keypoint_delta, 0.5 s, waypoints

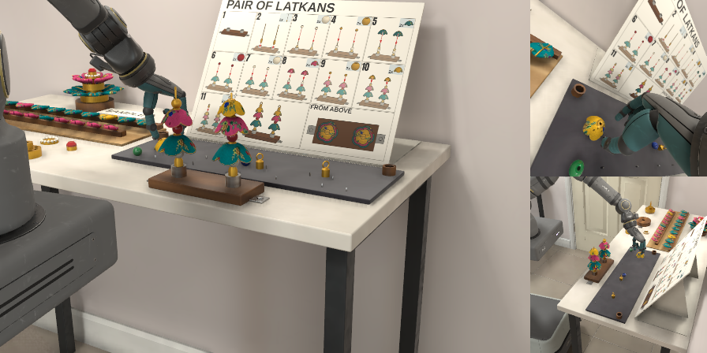R -175 298 1172, 2 100 1, 85 -2 52, 22, tips 13 15 104, 13 63 105, 5 37 62. Camera 344, 0 31 95, 100 0 0

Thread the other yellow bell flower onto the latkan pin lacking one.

R491517515504500501496500497t500500500i500500500
